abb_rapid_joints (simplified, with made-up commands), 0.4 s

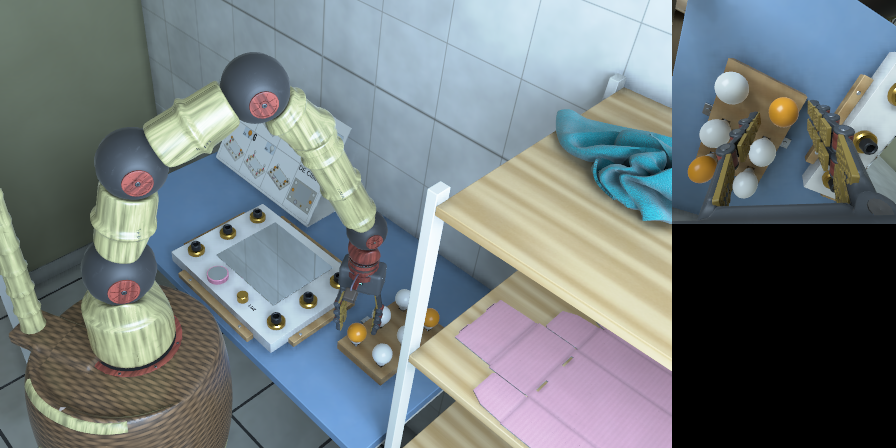R joints 47 14 39 102 0 26 -52, 359 -346 96, 0 0 -100, -10 100 0, 64. Torso joints 296. Base. Camera -645 -665 1307, 70 27 -66, 40 -92 5
MoveAbsJ [46.6,13.5,38.8,101.7,-0.3,25.7,-51.8], v10, fine, tool0;
g_MoveTo 63.8;
Set_torso [296.2];
Set_base [0.0,0.0,0.0];

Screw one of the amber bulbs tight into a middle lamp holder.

MoveAbsJ [46.7,15.8,40.3,100.7,0.2,22.4,-52.3], v80, fine, tool0;
Set_base [0.2,0.0,0.0];
